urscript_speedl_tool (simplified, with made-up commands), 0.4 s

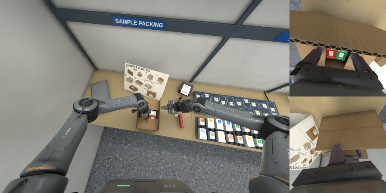R 150 761 221, -59 79 17, -11 13 -99, 0. L 19 850 195, 17 98 -2, 10 0 100, 94. Base. Head 0 67. Camera 1765, 0 92 39, 100 0 0

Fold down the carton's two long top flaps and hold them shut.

right: speedl(in_tool([-0.085, 0.002, 0.090, 0.00, 0.00, 0.00]), a=5)
right: rq_move(255)
left: speedl(in_tool([0.000, 0.000, 0.000, 0.00, 0.00, 0.00]), a=5)
left: rq_move(0)
set_base([0.000, 0.000, 0.000])
set_head([0.00, 0.00])
